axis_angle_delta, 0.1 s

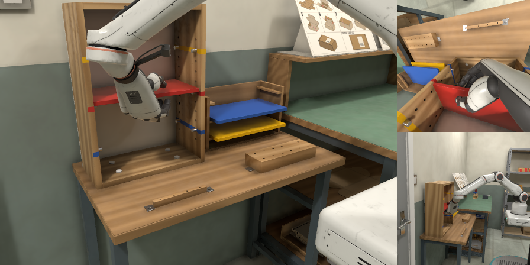R 786 151 247, 71 -70 -10, -15 -1 -99, 31, tips 21 40 176, 30 92 178, 5 92 177, -18 92 173, -39 95 155. Base. Camera -87 561 480, 80 -49 -35, -52 -85 0

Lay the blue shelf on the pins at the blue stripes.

position: -1.8 0.0 0.1; rotation: 0.51 -0.83 0.21 0.1; gripper: 3.0; thumb: 0.0 0.0 0.0; index: 0.0 0.0 0.0; middle: 0.0 0.0 0.0; ring: 0.0 0.0 0.0; little: 0.0 0.0 0.0
